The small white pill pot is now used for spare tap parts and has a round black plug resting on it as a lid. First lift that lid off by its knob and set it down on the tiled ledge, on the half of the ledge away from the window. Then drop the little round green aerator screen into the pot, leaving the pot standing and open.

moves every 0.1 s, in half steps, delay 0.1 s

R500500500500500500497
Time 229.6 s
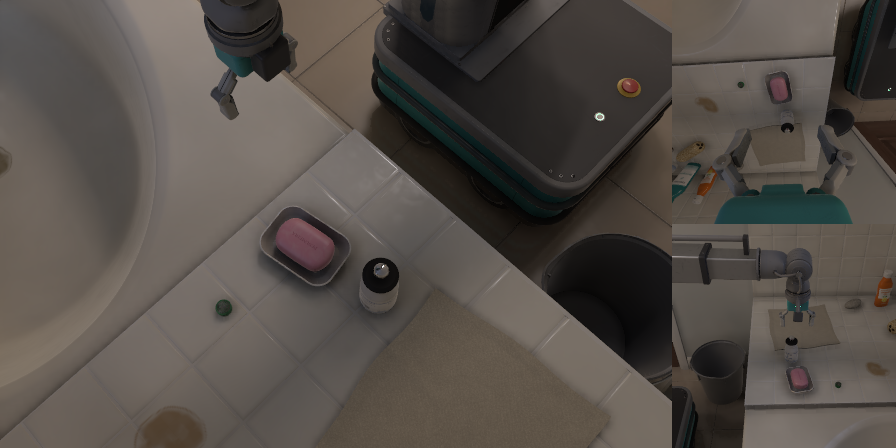C567 R471647351499600500572500569070e491598367

R496500499502504507500
R490498499502508518493
R480494498504514534500
R471484496505518551495
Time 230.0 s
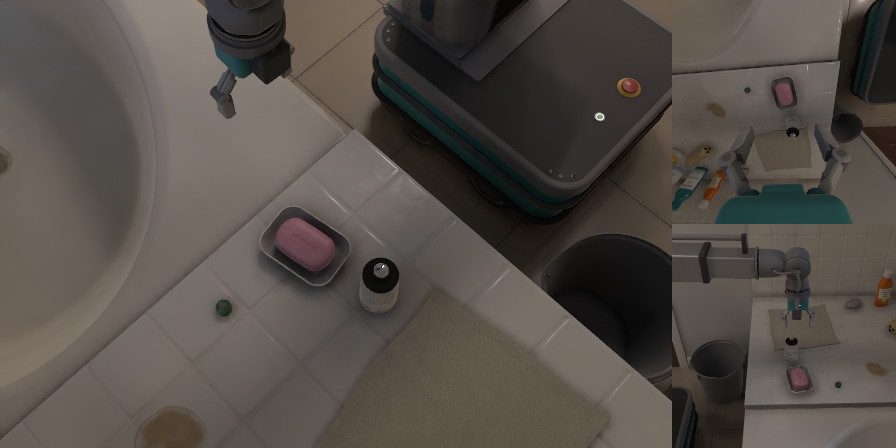C567 R469647351489599502575507566063e493598367

R468472490501518561500
R471460484496516564500
R475448477490510564500
R483436468487504564500
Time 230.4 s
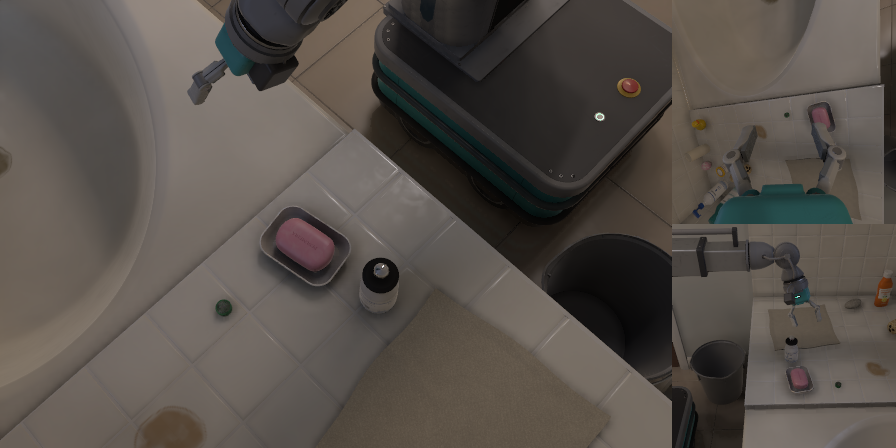C567 R463640348448585505572541556059e504598364

R493436466486500557500
R500446470487496545500
R501464482491496527500
R502484491495498512500
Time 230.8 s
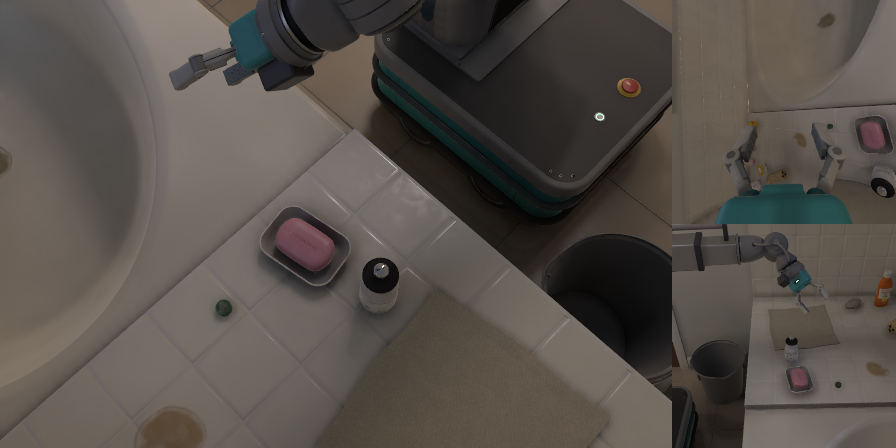C567 R461627341419559497550570551059e517598362

hold
hold
R501500499503498500496
R512500492508490500500
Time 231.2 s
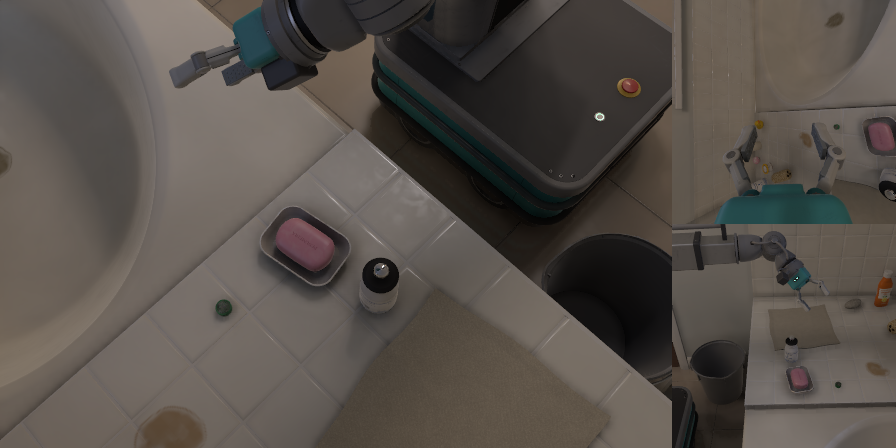C567 R462626341419558496548571551058e518598362

R529500483516480501494
R548500474526466502500
R564502466536454503496
R572502465540448504500
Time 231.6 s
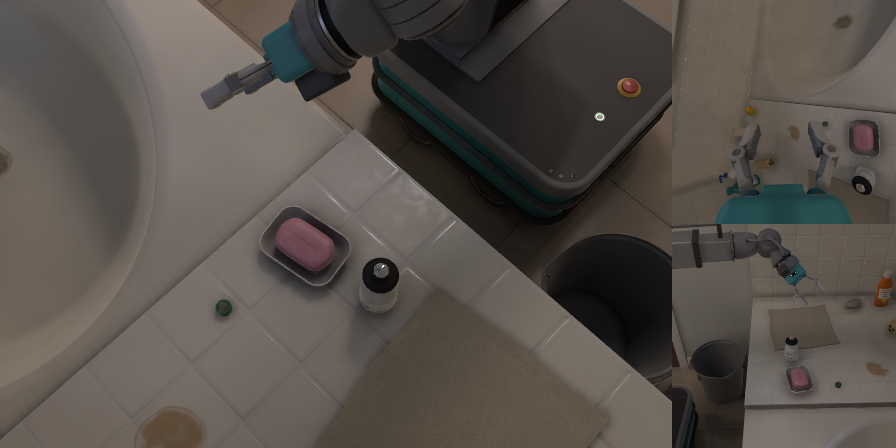C567 R471627335420559488532559574050e526598361

R575502465538446505496
R575502468539448508500
R575502468537448510500
R576502469537446512500
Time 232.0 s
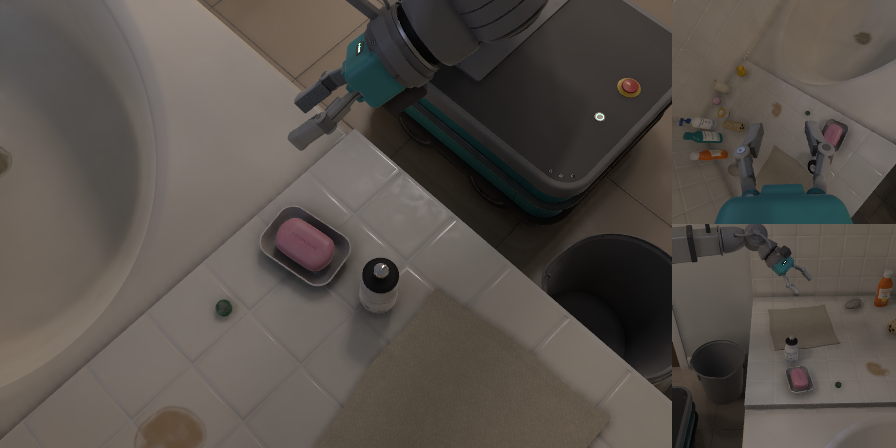C567 R486627329423559476500538593046e536598362

R575500474536446514500
R573500477533450514500
R564500480530456514497
R547500486522466512500
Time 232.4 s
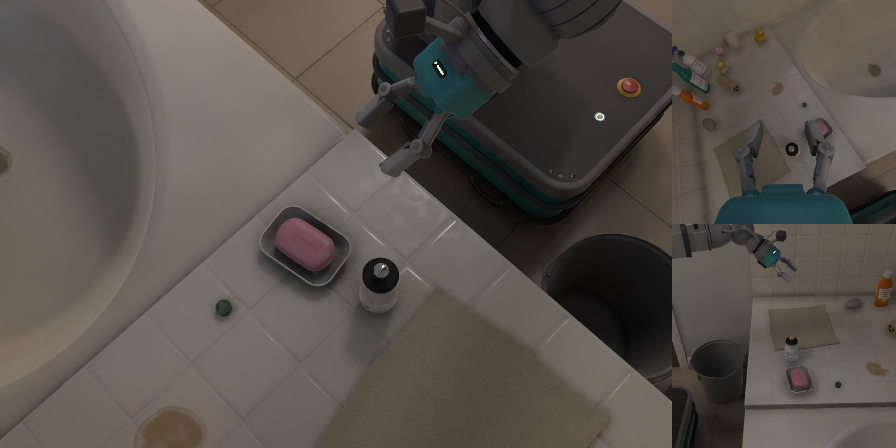C567 R504627323429560462458507590046e551598363

R531500493513478506500
R514500497507488504500
hold
hold
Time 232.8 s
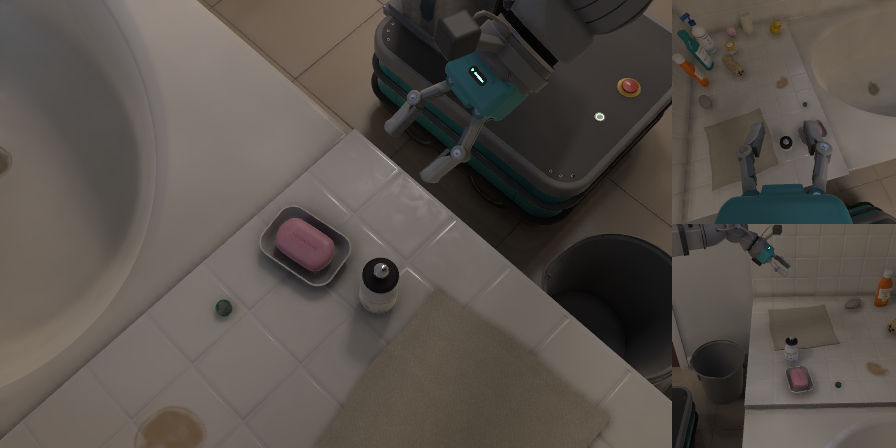C567 R508627321431560459448499585043e554598364

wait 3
R500502500
R500508500e500508500
R500516500e500518500
R500526500e500526500
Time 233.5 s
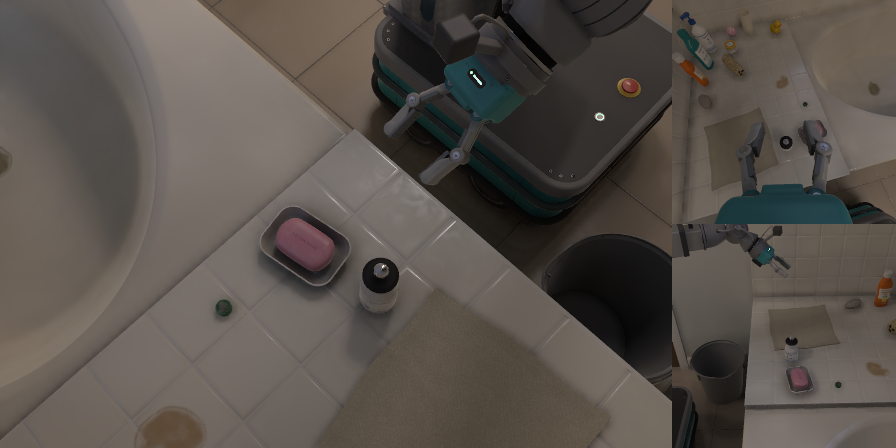C567 R508629321431560459448499585043e554600364

R500536500e500536500
R500544500e500542500
R500550500e499544499
R500556500e497544497
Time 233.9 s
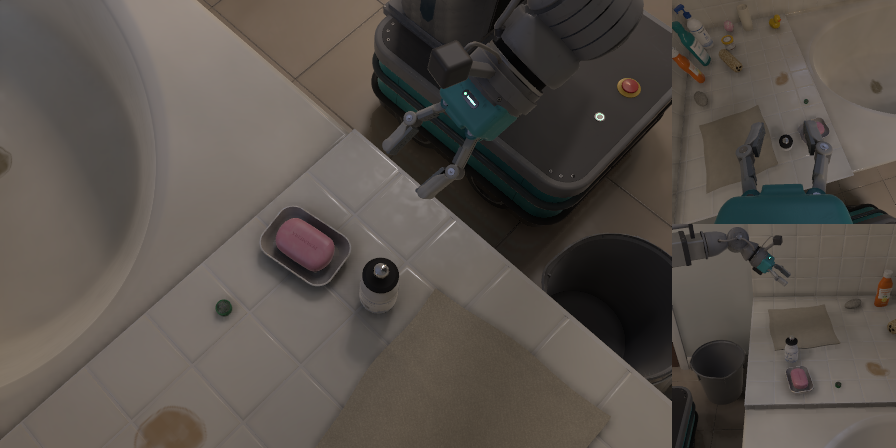C567 R508638321432560459448499585043e553609364

R500554500e497542497
R500552500e499542499
R500550500e500544500
R500548500e500542500
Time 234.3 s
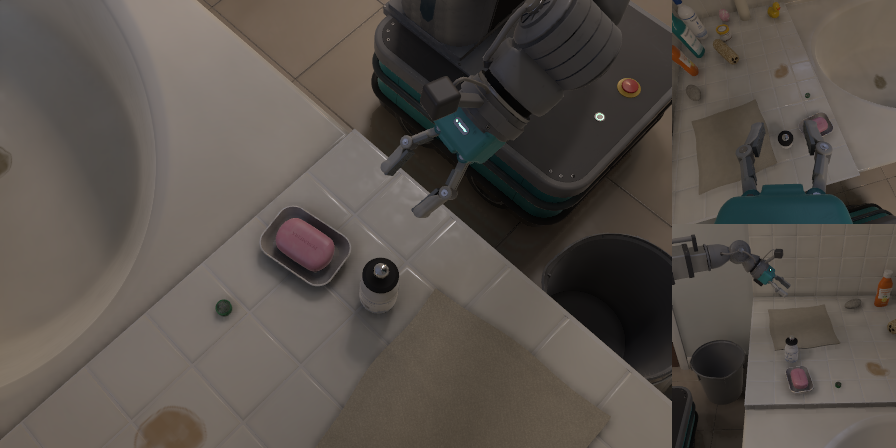C567 R508649321432561459448499585043e553619364

R500552500e500542500
R500552500e499542499
R500550500e500542500
R501550501e500542500
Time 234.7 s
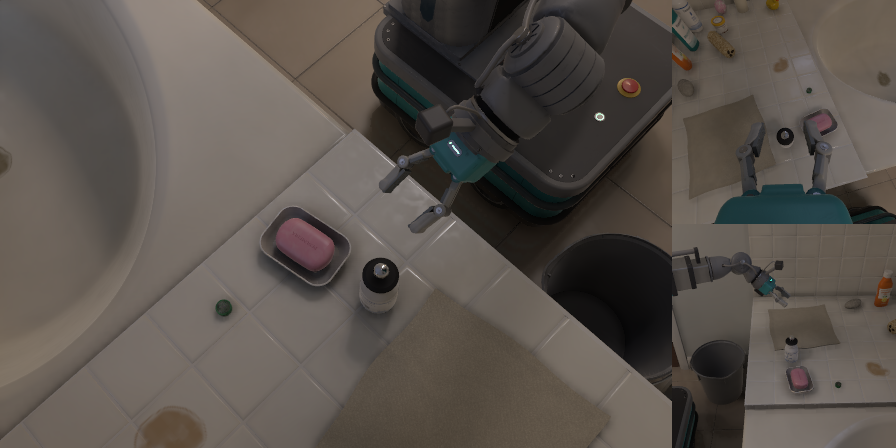C567 R508659321432561459448499585043e553629364

R500550500e500542500
R500550500e500542500
R500550500e500542500
R500552500e500542500
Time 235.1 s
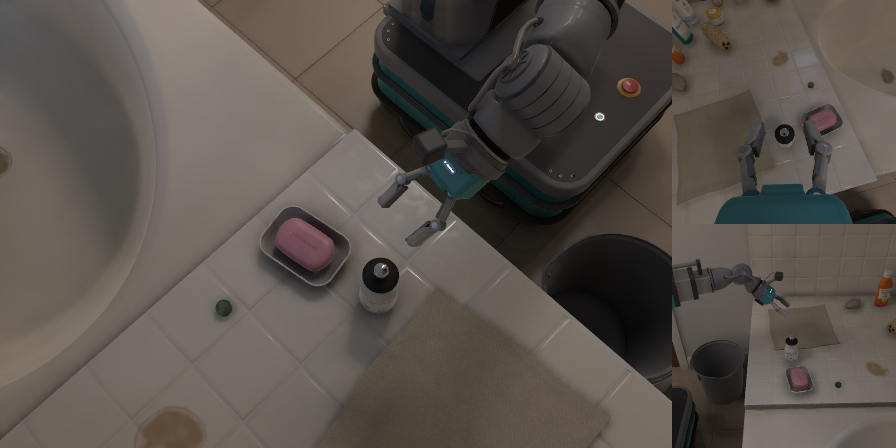C567 R508668321432561459448499585043e553636364

R500550500e500544500
R500550500e500544500
R500550500e500542500
R500550500e500542500
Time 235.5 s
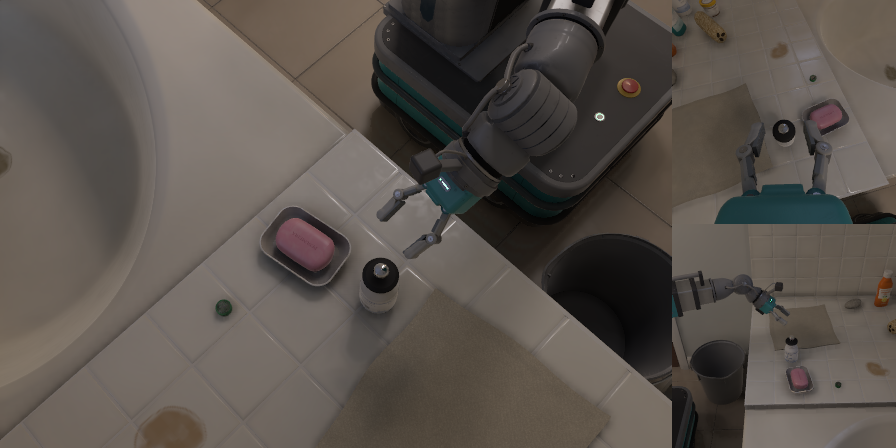C567 R508677321432561459448499585043e553646364

R500550500e500542500
R500548500e500542500
R500546500e501542501
R500540500e503542503
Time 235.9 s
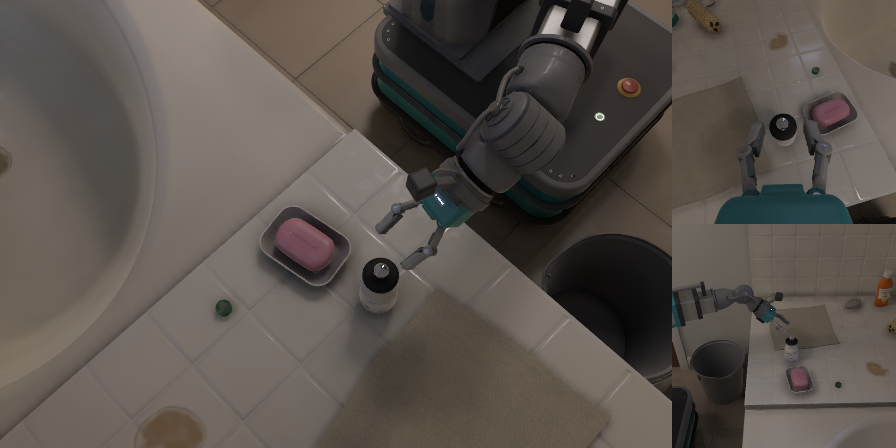C567 R508687321432561459448499585043e553656364

R500530500e503534503
R500518500e501520501
R500508500e500508500
hold
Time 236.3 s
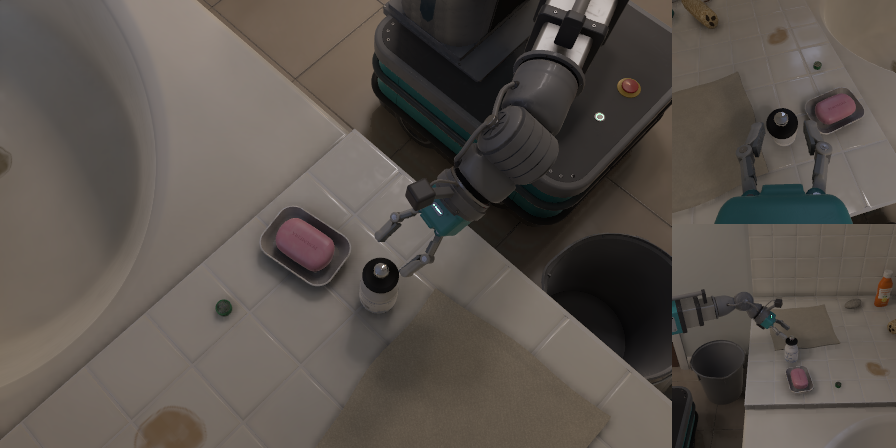C567 R508693322431560459448499585043e553664364

hold
R496506496501500496496
R491514492504502490491
R487520488506502487500
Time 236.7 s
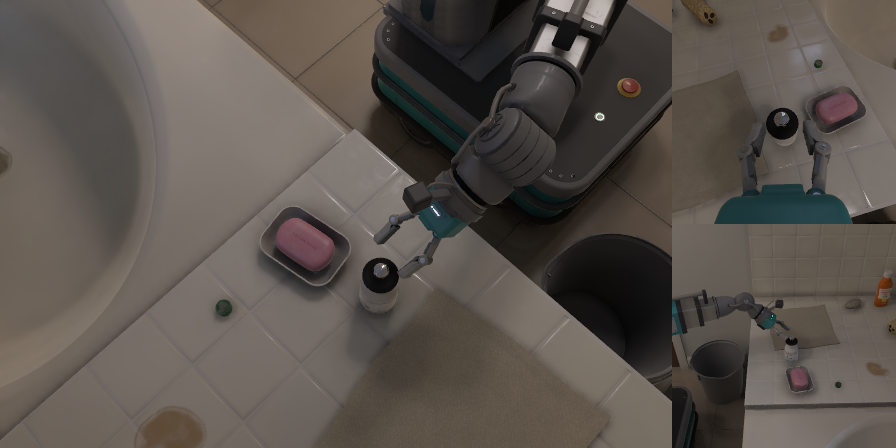C567 R508694321433562459448500586039e553664364

R484522485509500484500
R485518489506500487500
R491512492505500491500
R497506497
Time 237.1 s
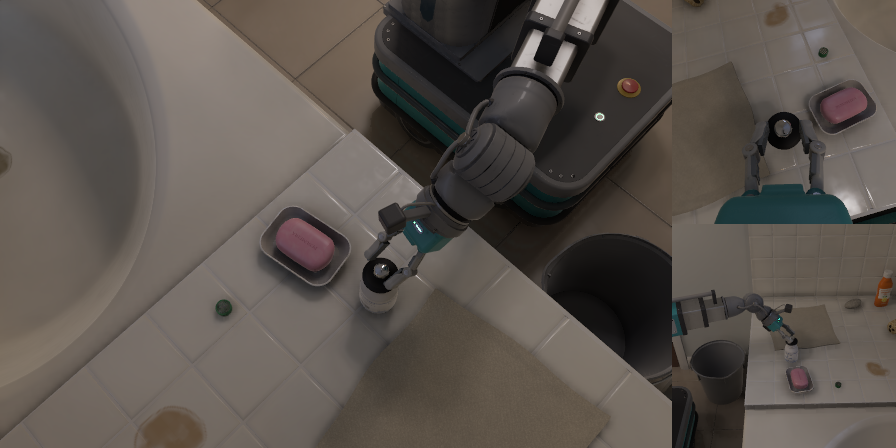C567 R504698318439570463449501586034e547664359

R499502499501500499500
hold
R500500500500500500480
hold
hold
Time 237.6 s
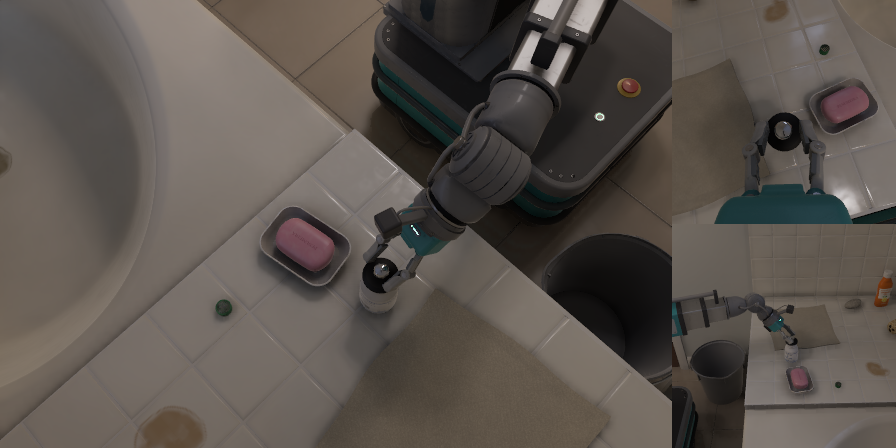C567 R504699318440571464449500586032e546664358

hold
hold
hold
hold
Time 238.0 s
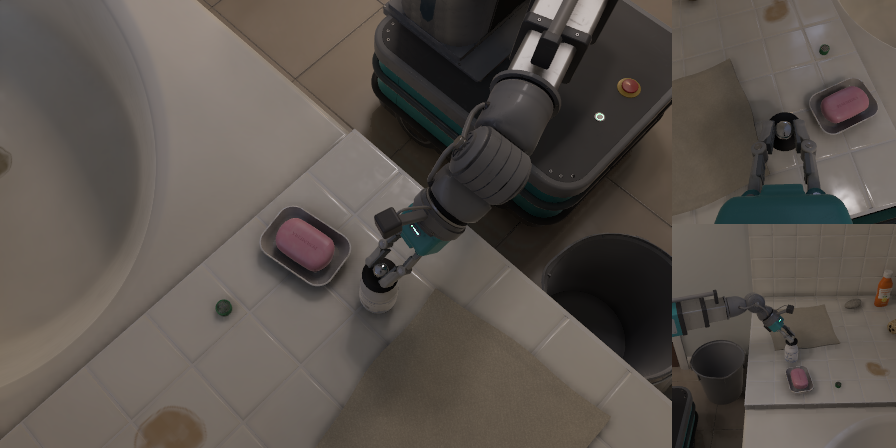C567 R504699318440571464449500586020e546664358

hold
R501486499495500509490
R507474498489500517500
R534476496491498516500
R562484489493494510500
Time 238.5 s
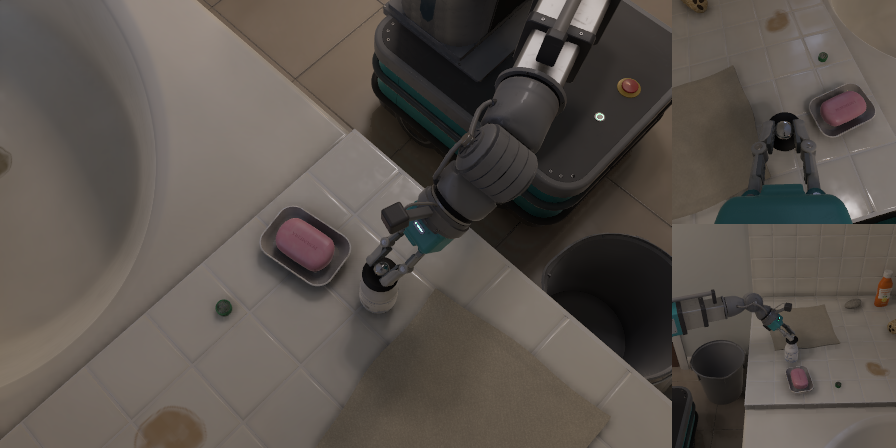C567 R506696318435565461449500586019e551664360

R584492485496492504500
R597500483500492500500
R603506482504492496500
R600512483505492491500
